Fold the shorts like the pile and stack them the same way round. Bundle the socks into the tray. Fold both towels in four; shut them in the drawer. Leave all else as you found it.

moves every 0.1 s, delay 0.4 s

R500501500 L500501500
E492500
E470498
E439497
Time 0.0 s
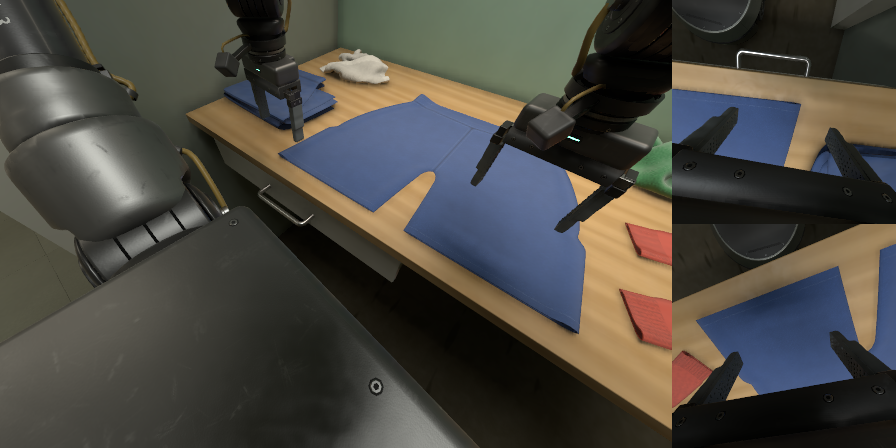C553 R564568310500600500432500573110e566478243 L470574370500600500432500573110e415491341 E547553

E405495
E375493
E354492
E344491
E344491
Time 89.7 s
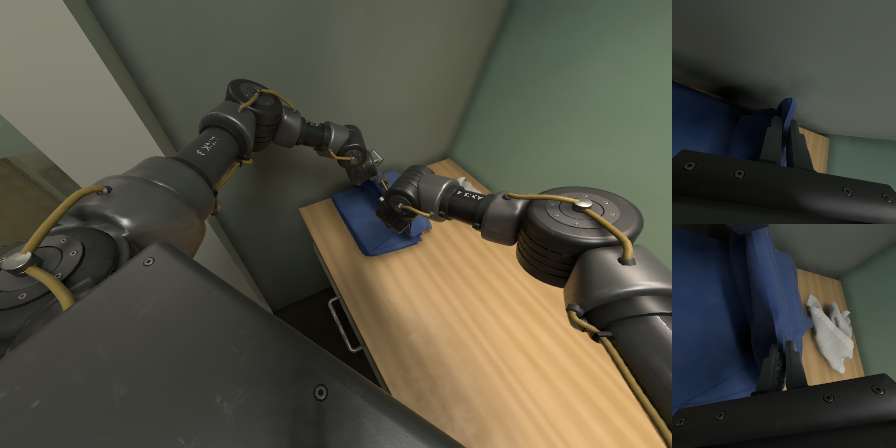C552 R550640377532566568568434532006e573567294 L528640423523561576568434532007e458562364 E532552

Re509532488
Re507532487
Re505530487
Re503527487
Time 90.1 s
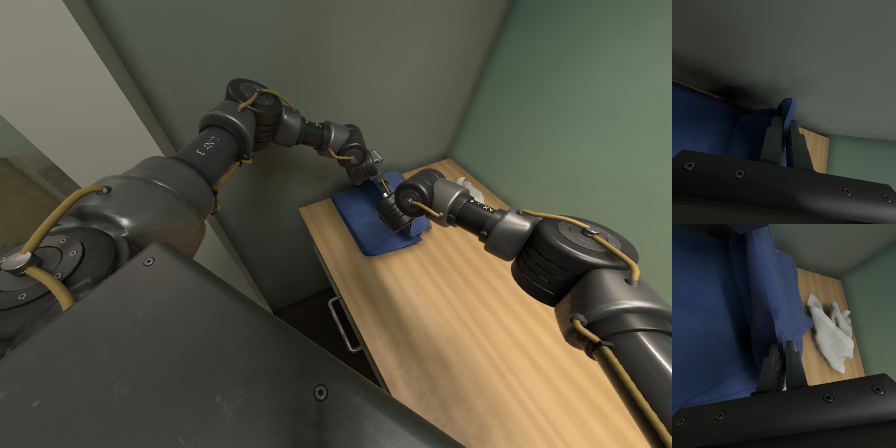C552 R550640377532567567568434532006e578580290 L528640423523561576568434532007e458562364 E532552

R500500500e502526487
Re500525487
R499501499e499521489 L499501500
R497503497 L497503499
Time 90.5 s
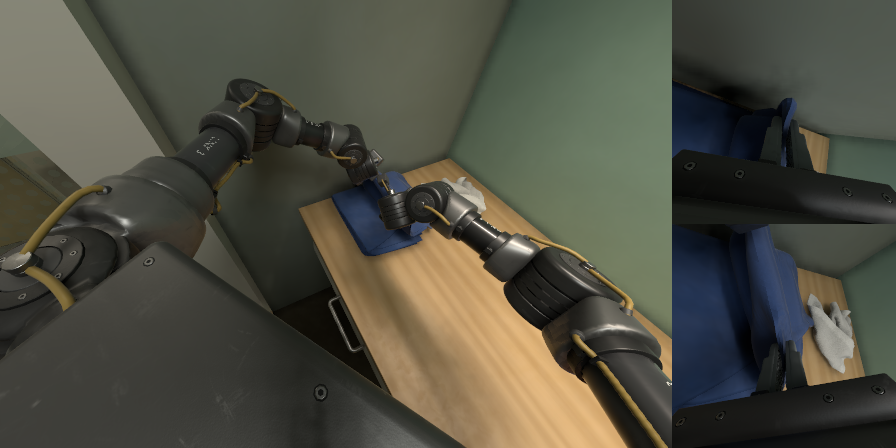C552 R550640377532567567568434532006e580592285 L528640423523561576568434532007e458562364 E532552

R495504496 L494505497
R492506495 L492507496
R490508495 L490508495
R489510495500500499500 L489509495501500499500
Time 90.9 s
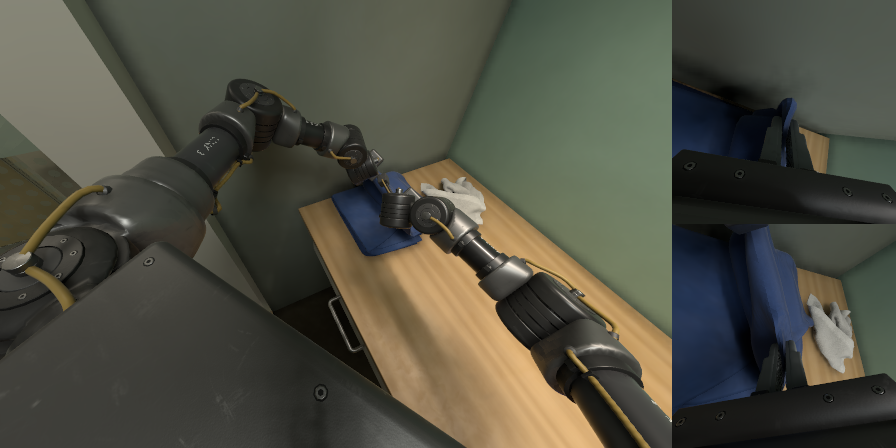C552 R550640377532567567568435532006e579600281 L528640423523561576568434532007e458562364 E532552

R489510495 L489509495
R489509495 L489509496
R489509495 L490509495
R490509495 L490509495
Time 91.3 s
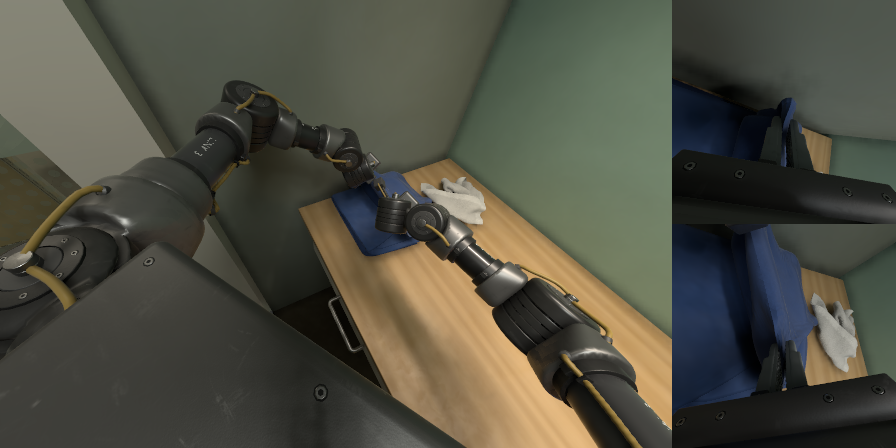C552 R547642375532566568568434532006e578601281 L525643422523561576568434532007e454563364 E532552

R490509494 L489509495
R489509494501500499500 L489509495
R489509494 L489509495501500499500
R489509495 L489509495
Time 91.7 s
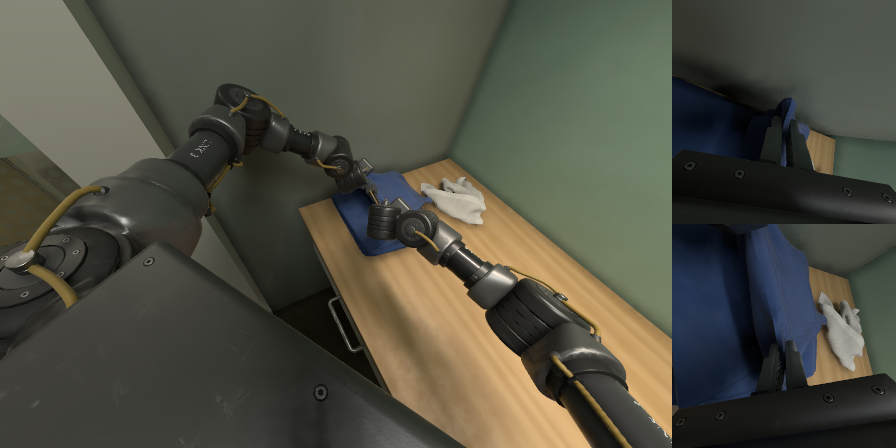C552 R542646373533566567568434532006e576602281 L521646420523560576568434532007e450565364 E532552

R490509495 L489509495
R489509494 L490509495
R489509494 L489510495500500499500
R489509494 L489510495
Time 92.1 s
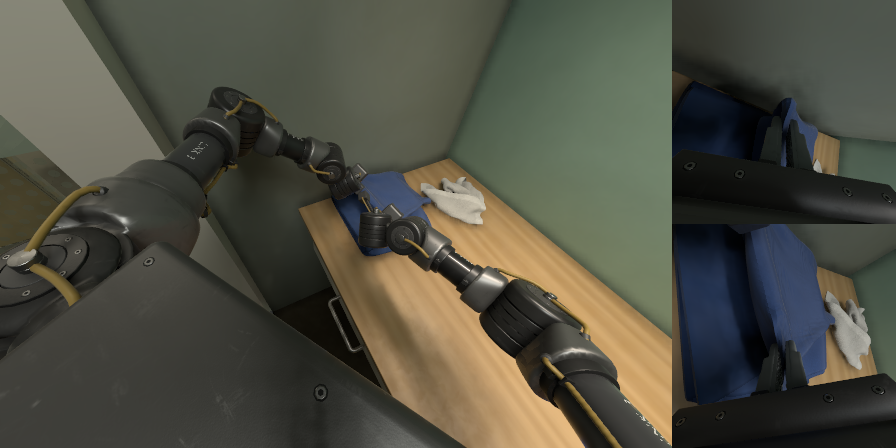C552 R538649371533565568567433532006e573603281 L516650418524560576567433531007e447566364 E532552

R489509495500501499500 L489509495
R490509495 L489509495e488508498
R489509494500500499500 L489509495e487509498
R489509494 L489509495501500499500
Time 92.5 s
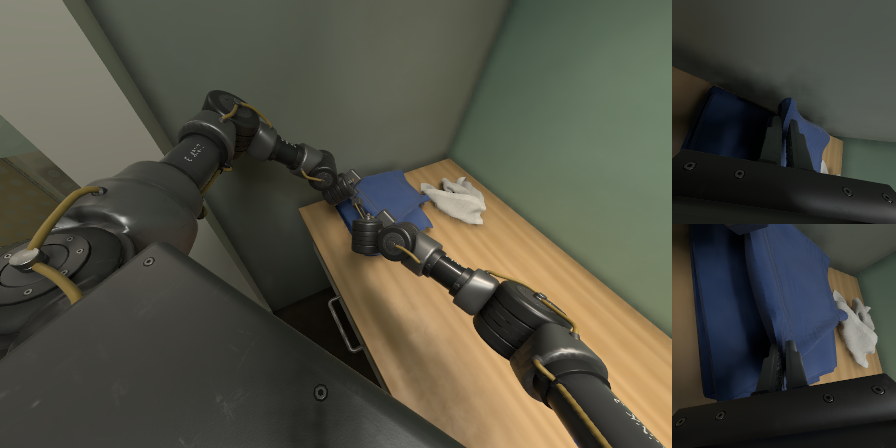C552 R534653369533565568567433532006e570604281 L512653416524560576567433531007e443568364 E532552

R490509495 L490508495
R493507496 L492507496
R495505496 L495505497e493505498
hold
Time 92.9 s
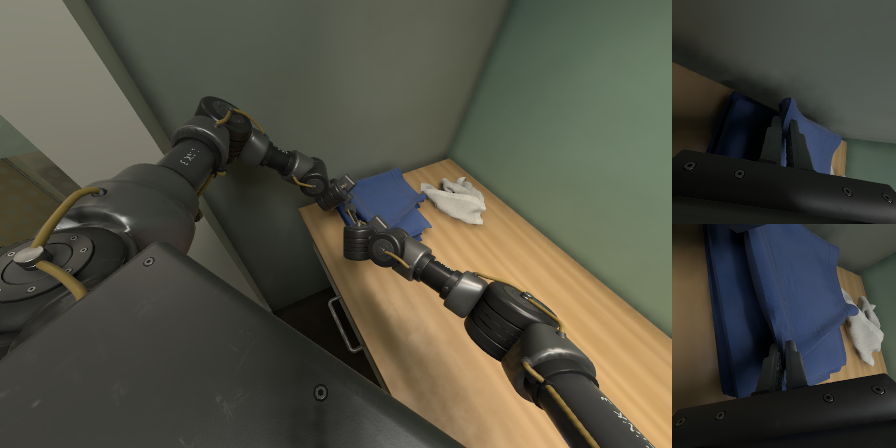C552 R529656367534565568566432531007e567605281 L508657414525560576567432531007e439570363 E532552

R498502499
hold
R499501499500500500500
hold
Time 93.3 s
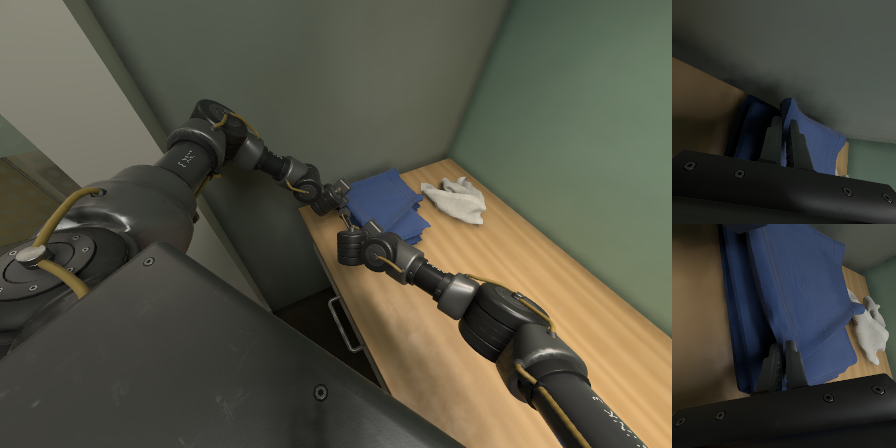C552 R527659366534565568566432531007e565605281 L505659412525559577566432531007e436572363 E532552

R500501500500500500508 L500501500500500500510
R502498501 L502498501500500500507
R504495501500500500520 L504495502500500500523
R503494500499500502500 L503494501499500502500
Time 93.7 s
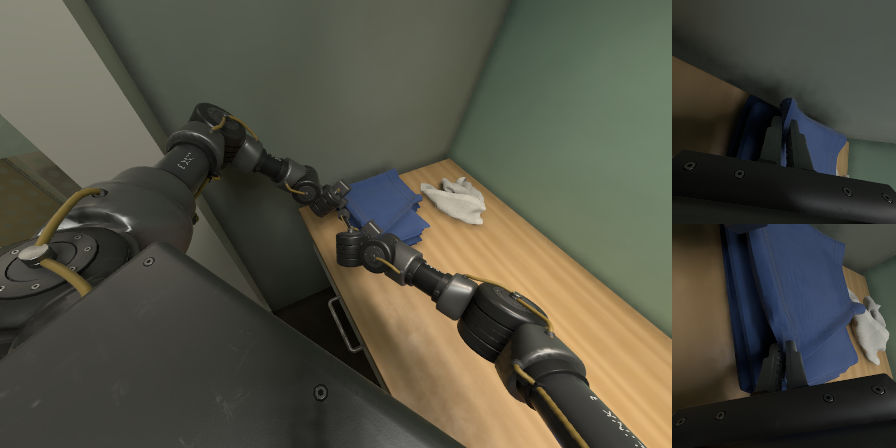C552 R527659366535564568566432531007e565605281 L505659412525559577566432531007e436572363 E532552

R500495499498501504504 L499495499498500504518
R495496496498501504500 L494496496497500505500
R490497494499500503500 L489498493497499506500
R488499492499499503500 L488499491497499507500
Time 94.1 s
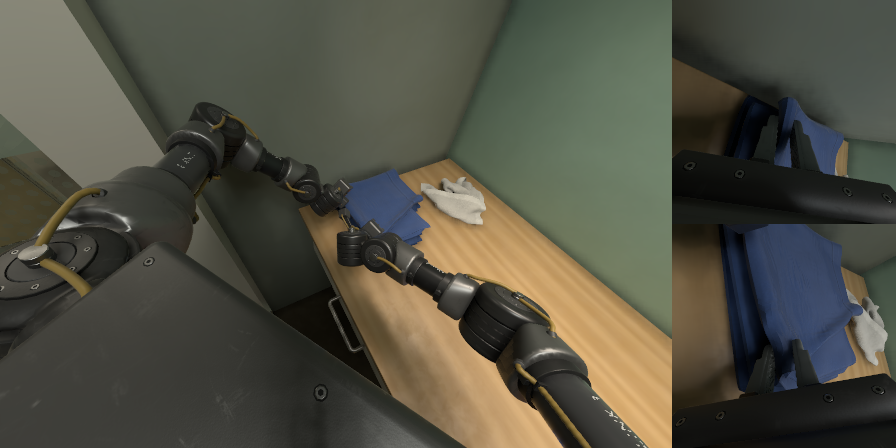C552 R528658366534564568566432531030e567605281 L506658413525559577566432531021e437572363 E532552

R489500491499500502500 L489500490496500508500
R491500489499500502500 L491500490496500508500
R492499489 L493499490496500508503
R493498488499500502500 L494498489497500507500
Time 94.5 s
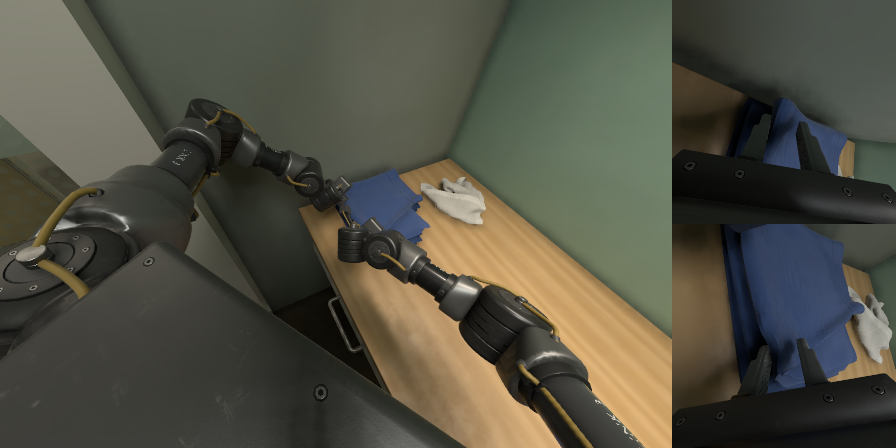C552 R525656365531568567569436533033e566607280 L503656411520563575571438534033e435570363 E532552

R493498488499500501503 L495497490497500507500
R493497486500500501500 L496496490497500507500
R493495485500500501500 L497494490497499507500
R496494485 L497494490497499506500
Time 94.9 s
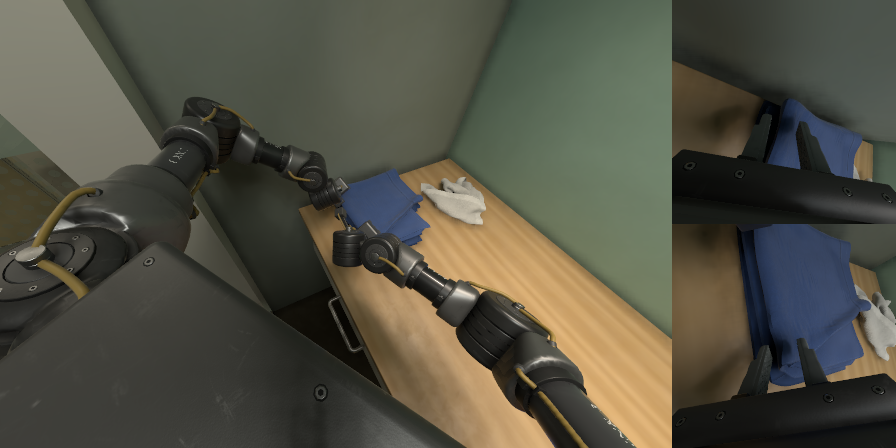C552 R521655360529569566571438534033e565609278 L499656407513569571577448536034e436569363 E532552

R497493485499500501500 L498493490497500506500
R499493486499501501500 L500493490497500506500
R501493486499501501500 L502493491497500506500
R504494488499501501500 L502494492497500505500
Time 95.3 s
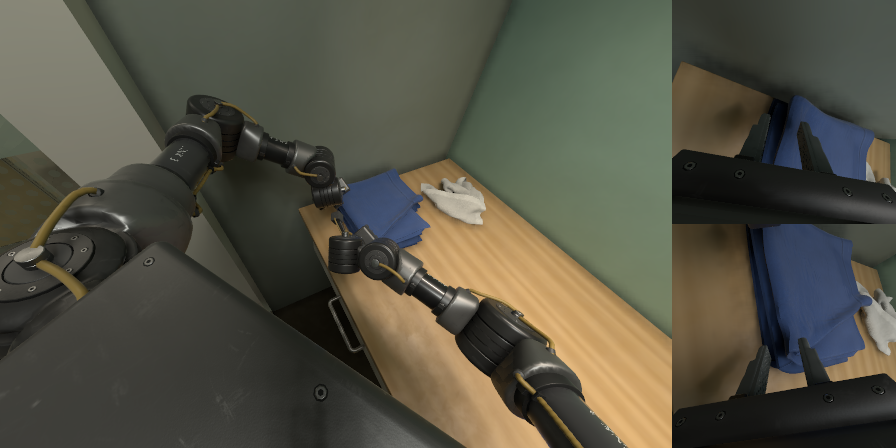C552 R518653355528570565572440534036e566613275 L497653403507573568582457538036e439568364 E532552

R505494489 L503493493498500503500
R505494489499500501500 L503493493498500502500e510491501
R505493489498500501500 L504494493498500502503e513487502
R506494489498501501500 L504494493498500502500e513488501
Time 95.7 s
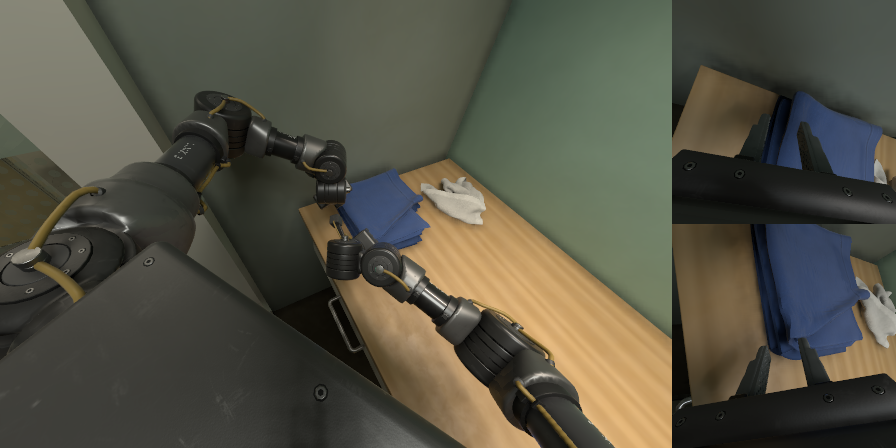C552 R518650349527571564573441534036e566617271 L497650399501576565585465539036e444566364 E532552

R506494489498501501500 L504493493498500502500e511488501
R507494489499501501500 L504493493498500502500e512488500
R507493489499501501503e501510489 L504493493498500502500e511487500
R508493488498501501500e501510489 L504494493498500502500e511488500
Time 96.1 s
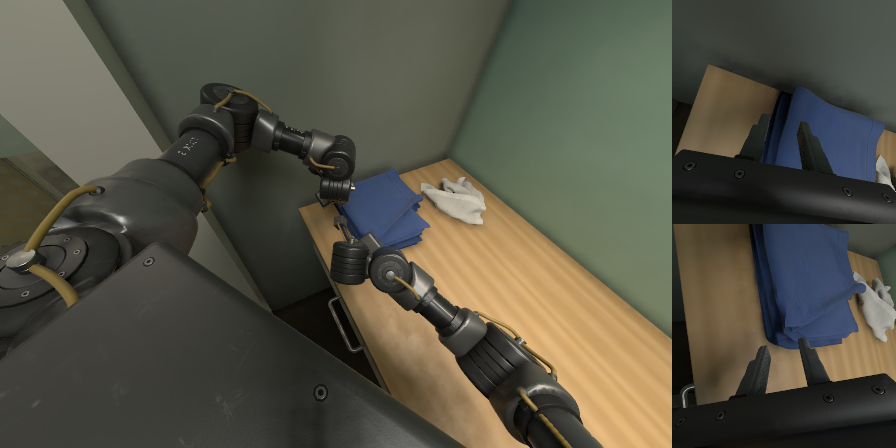C552 R520647345526573563574443535036e566622267 L499647396499578563586469540036e449562365 E532552

R508493488498501501500e499509489 L504493493498500502500e511487500
R508494489 L505493493498500502500e512488499
R509493489499501501500 L505493493498500501500e511487500
R510493489498501501500 L506493494498500501500e510487498
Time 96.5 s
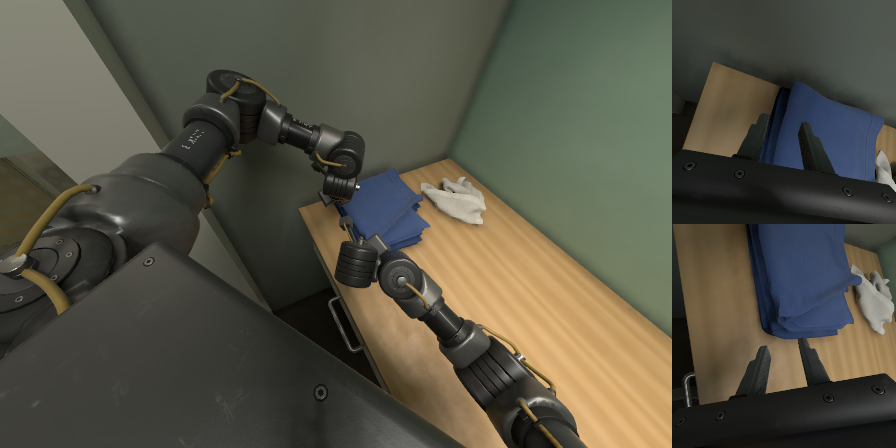C552 R523644340526575561576445536038e566626262 L500644393497579561587472541039e453556365 E532552

R511493489498501501500 L505493494498500502500e512486498
R511493489 L506492494498501502500e512486498
R512493490499501501500 L506492494498501502500e512487498
R511494491 L506494495498500501500e510486497
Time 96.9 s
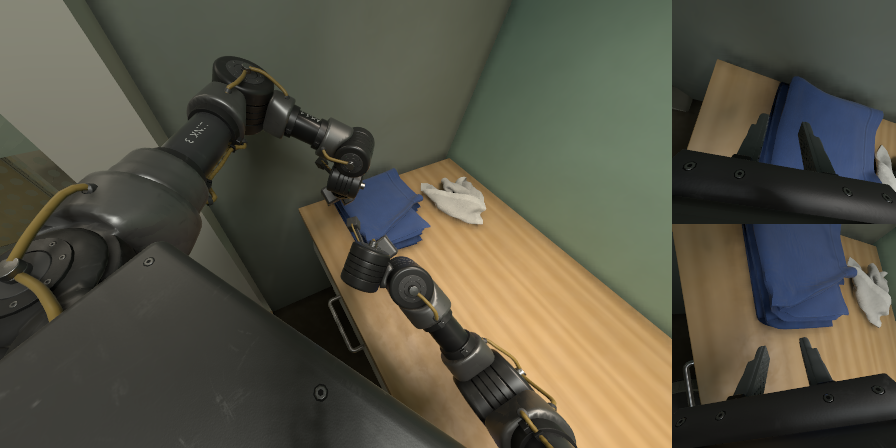C552 R526640335525577559577447536039e565629258 L502640391496581559587475541039e457551364 E532552

R508495494499500501500 L504496497498500501500e508489498
R505498496499500500500 L502498498e505492498
Le504495499
hold
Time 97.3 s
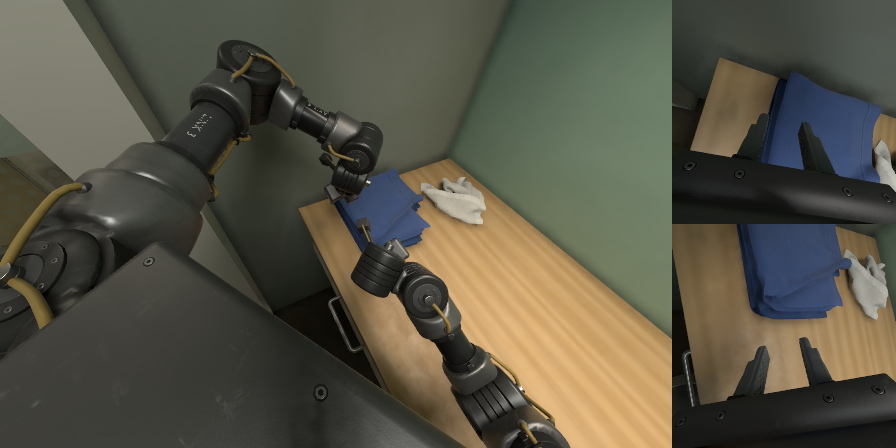C552 R531638331524578557578449536039e564633253 L504638388494582557588478541039e462546363 E532552

hold
hold
L500501500
hold
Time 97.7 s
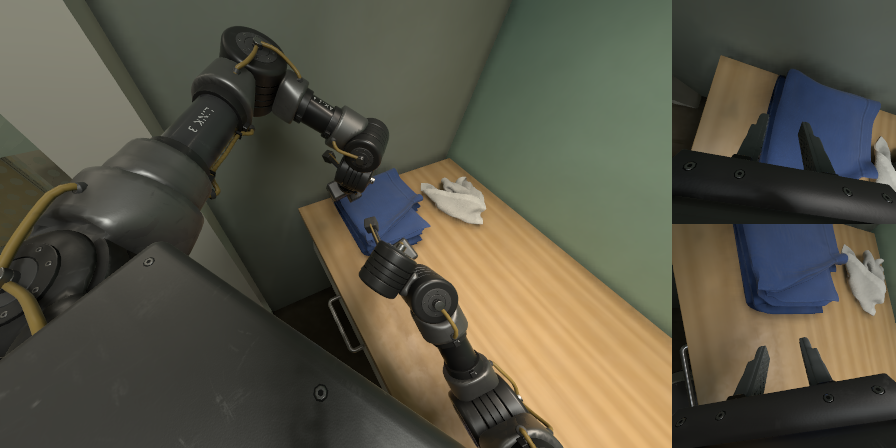C552 R533636330524579557578450537039e564633252 L505636388493583556589479542039e463543363 E532552

R499501501
hold
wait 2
E496500
E482500
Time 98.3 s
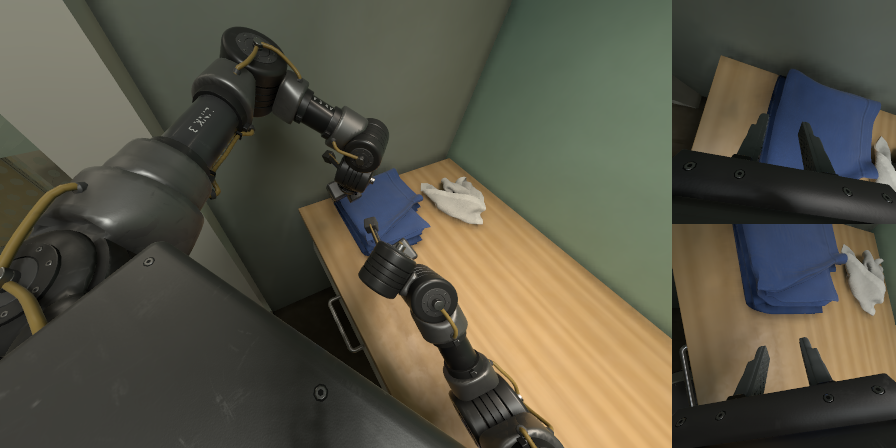C552 R533636330524579556578450537039e564633253 L505636388493583555589479542039e463544363 E532552

E458499
E428498
E398497
E371496
E350496
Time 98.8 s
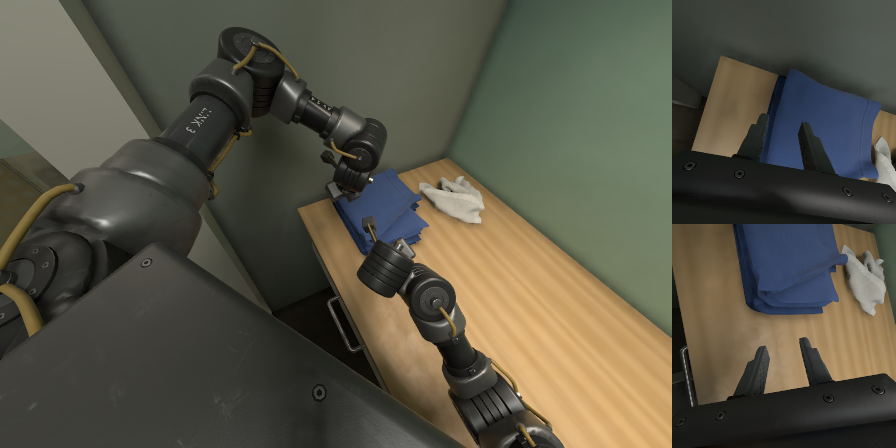C552 R529636331522579557577450539039e563633255 L500636388492583555587479545039e459544362 E530552

E335495
E326495
E325495
E331496
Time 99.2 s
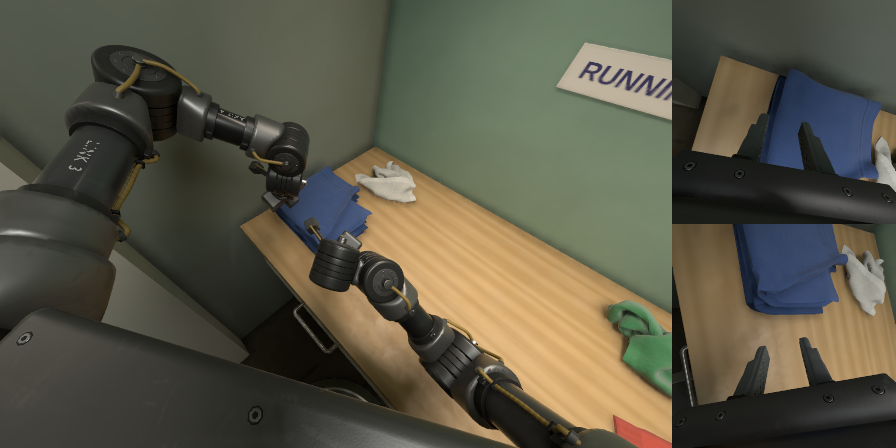C551 R486636335497579561554450567039e548633279 L436636375470583547561479576039e409544334 E506551

E344496
E364496
E390497
E420498
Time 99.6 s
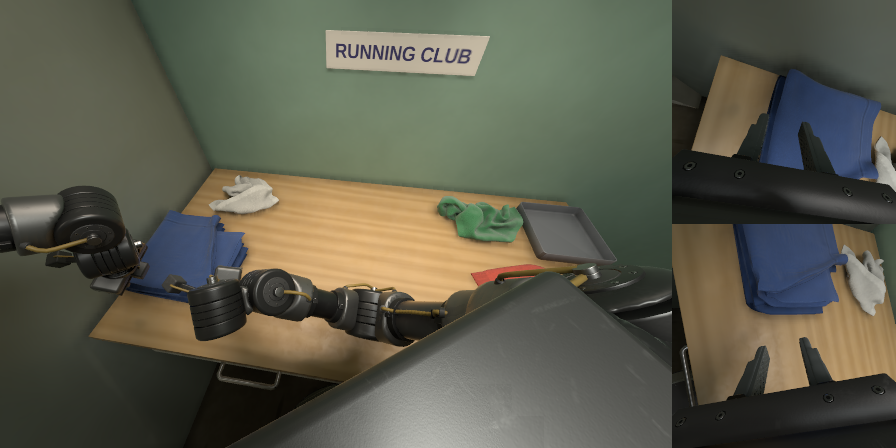C550 R421637301458579544497450586039e505634300 L358637299446583516497479598039e364544251 E465550

E453499
hold
hold
hold
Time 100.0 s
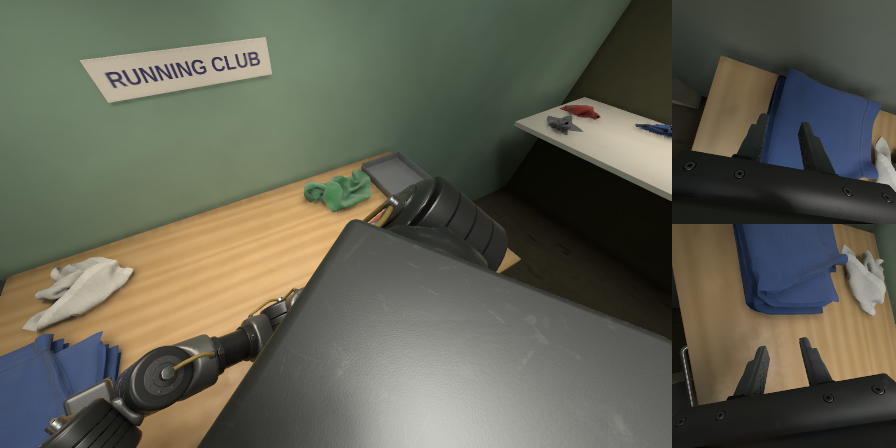C549 R396637249440579515451450571039e467634293 L343637213446583485445479581039e374544176 E432549

hold
hold
hold
E501500
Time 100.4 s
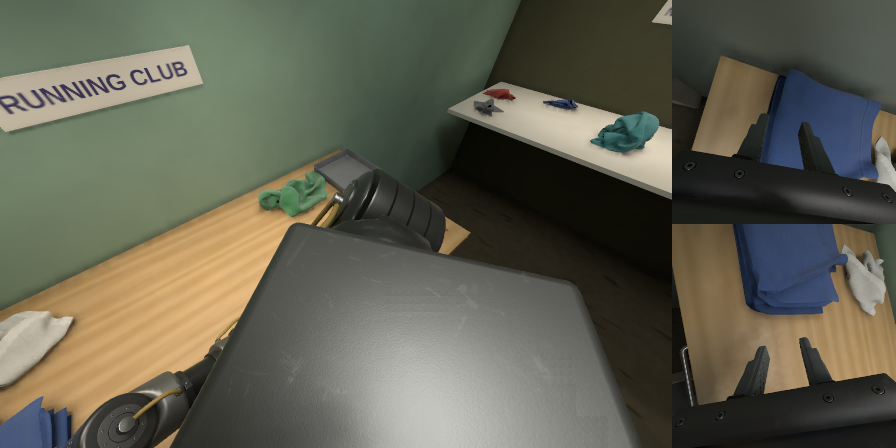C549 R394637237439579508443450565039e460634288 L346637195448583478436479574039e382544162 E426549

E514502
E540505
E573508
E606512
E633515
E651518
E659518
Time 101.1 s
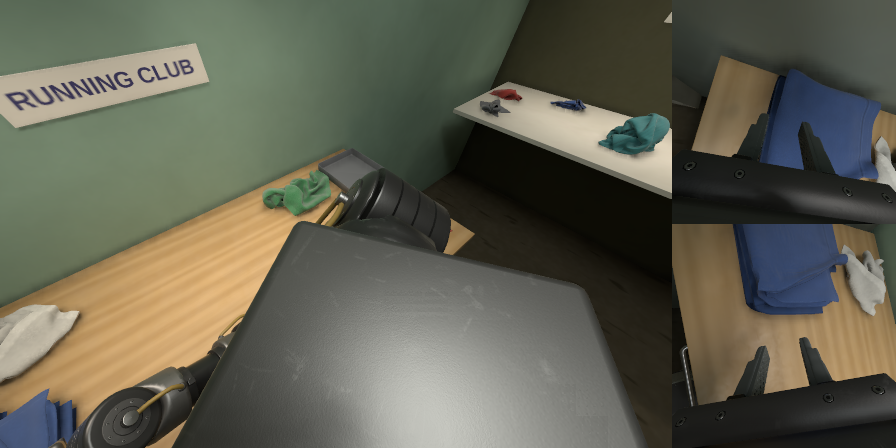C549 R395637246440579513449450570039e465634291 L344637208447583483442479579039e377544171 E430549

E653518
E639516
E613513
E580509
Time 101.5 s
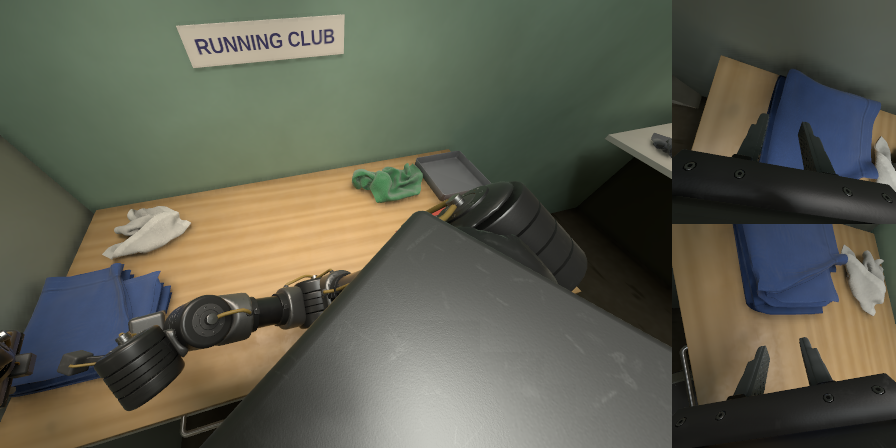C553 R417636297455579542492450586039e501633301 L354636291446583512491479597039e363543243 E461553

hold
hold
hold
hold
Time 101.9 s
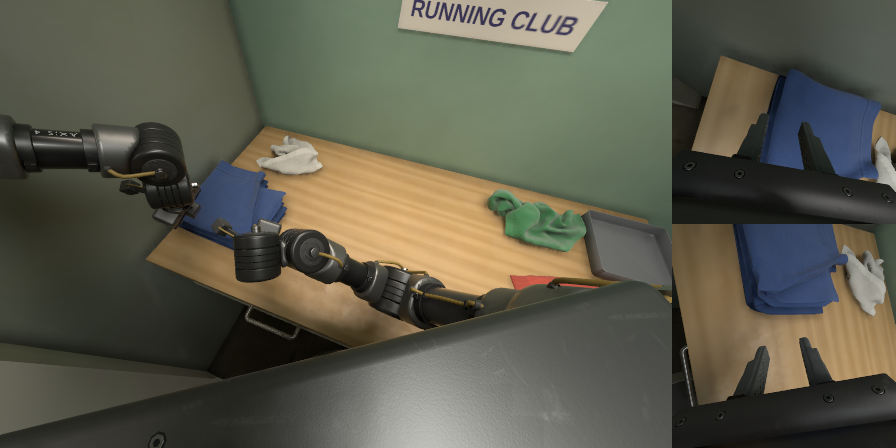C557 R465635331484579559539450577039e537632290 L408635360461583540544479587039e390542315 E494557

hold
hold
hold
B500500499
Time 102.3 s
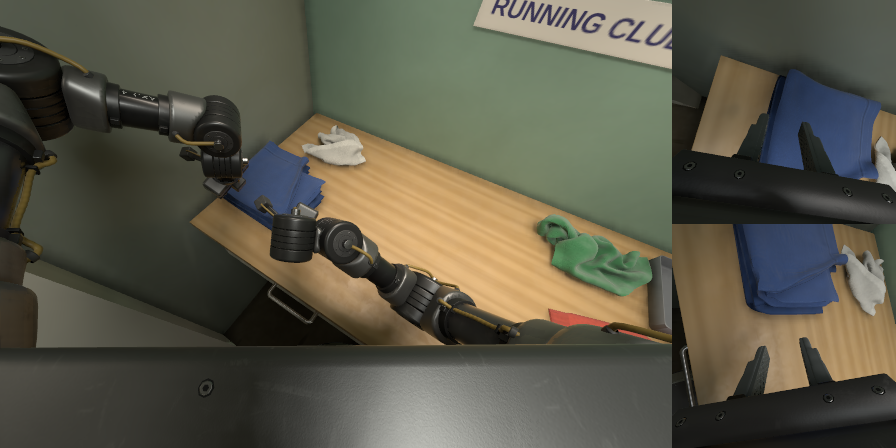C557 R476634335491579561547450572039e543631285 L423634370465583544554479582039e400542326 E500557

B500500496
B500500491
R501501500 B500500485
B500500479
B500500473
R501501500 L501501500 B500500468
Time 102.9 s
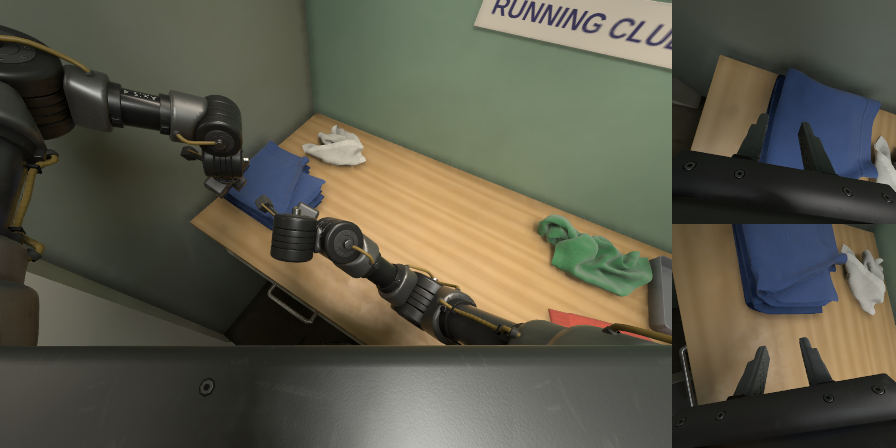C557 R476634335491579561547450572039e543631285 L423634370465583544554479582039e400542326 E500557

L501501500 B500500463
R501501500 B500500458
L501500500 B500500453
B500500448
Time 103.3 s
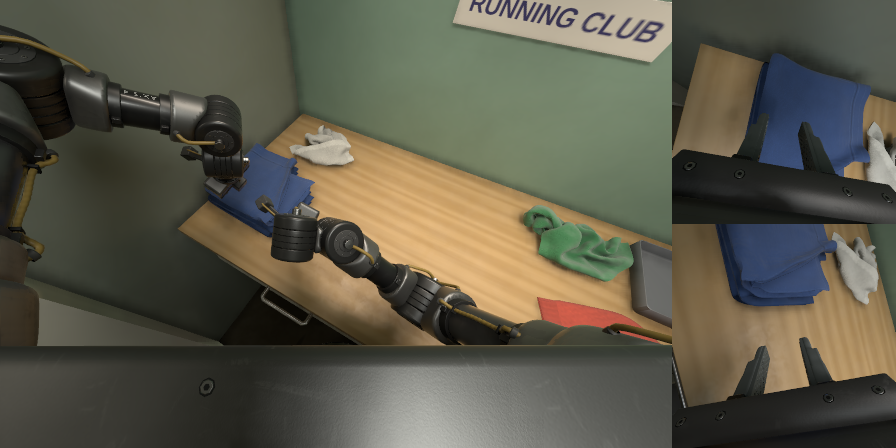C557 R476634335491579561547450572039e543631285 L423634370465583544554479582039e400542326 E500557

B500500444
L501501500 B500500439
B500500435
R501501500 L501501500 B500500431
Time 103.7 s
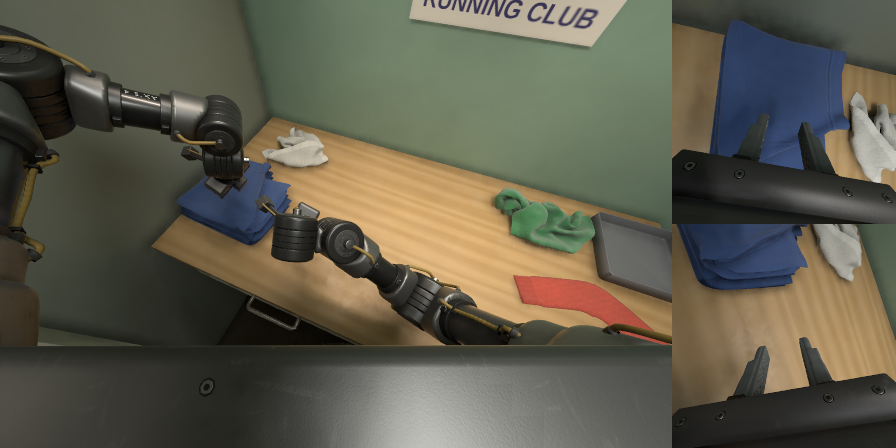C557 R476634335491579561547450572039e543631285 L423634370465583544554479582039e400542326 E500557

B500500428
B500500424
B500500421
L501501500 B500500418
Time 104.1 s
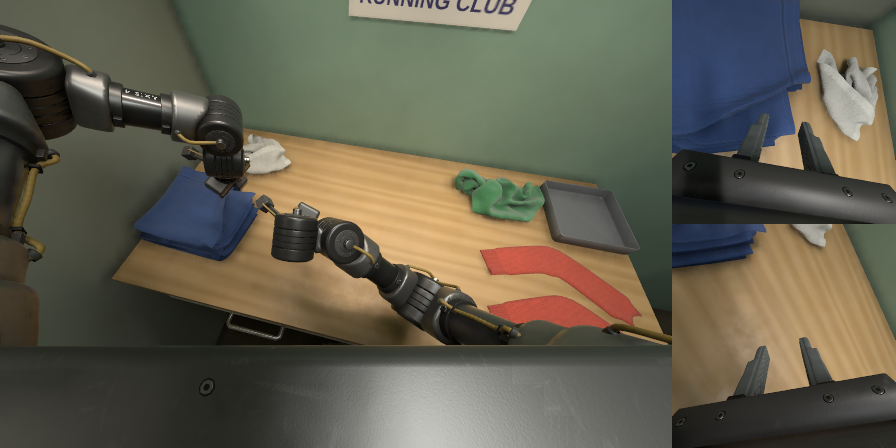C557 R476634335491579561547450572039e543631285 L423635370465583544554479582039e400542326 E500557

B500500416
R501500500 B500500414
B500500412
B500500411
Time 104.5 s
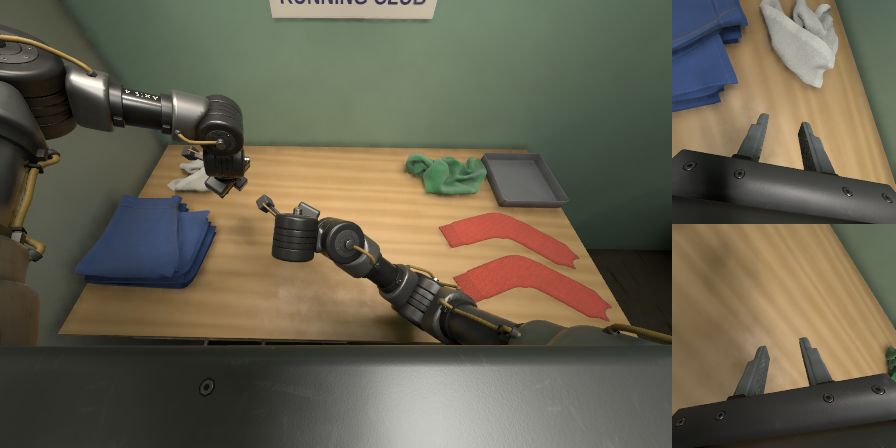C557 R476635335491579561547450572039e544631285 L423635370465583544554479582039e401542327 E500557

B500500409
B500500409
B500500409
B500500408
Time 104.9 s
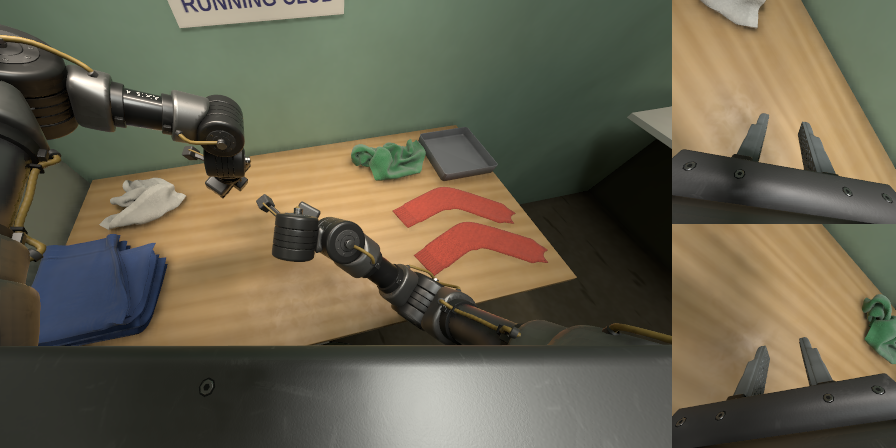C557 R477634335491579561547450572039e544632285 L423635370465583544554479582039e401542327 E500557

B500500408
B500500409
B500500410
B500500411
